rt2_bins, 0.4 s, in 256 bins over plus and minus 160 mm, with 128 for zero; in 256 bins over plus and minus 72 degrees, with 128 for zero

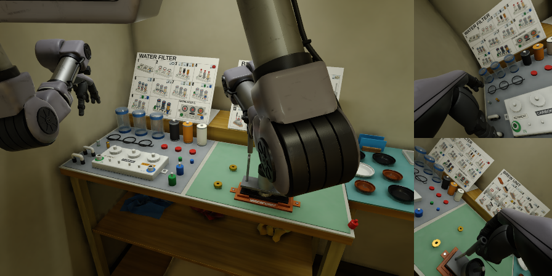R 276 -321 225, 0 0 -100, 99 -13 0, 4, tips 14 36 124, 21 58 126, 5 51 124, -12 43 55, -28 40 51. L 436 224 236, 0 0 -100, -100 0 0, 96, tips 15 12 123, 26 -105 124, 5 -106 125, -16 -106 122, -40 -102 103. Base. Camera -415 -207 569, 88 2 -47, 3 -100 1

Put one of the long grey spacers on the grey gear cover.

0 127 126 123 133 123 128 255 128 128 128 128 128 128 128 128 128 128 128 128 128 128 128 128 128 128 128 128 128 0 128 128 128 128 128 128 128 128 128 128 128 128 128 128 128 128 128 128
